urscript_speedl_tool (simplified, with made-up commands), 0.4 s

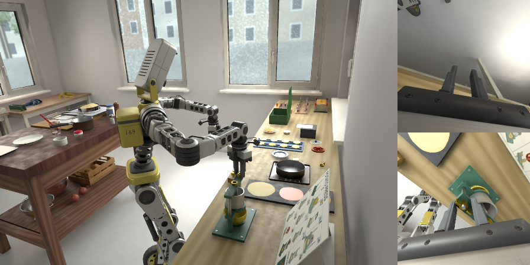R 143 596 1067, 0 100 0, 54 0 -84, 32. L 59 680 1663, 0 100 0, 27 0 96, 28. Base. Camera 807, -2 35 94, 100 6 0

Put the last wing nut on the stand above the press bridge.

right: speedl(in_tool([-0.003, 0.000, -0.076, 0.00, 0.00, 0.00]), a=5)
right: rq_move(182)
left: speedl(in_tool([0.000, 0.000, 0.000, 0.00, 0.00, 0.00]), a=5)
left: rq_move(191)
set_base([0.000, 0.000, 0.000])
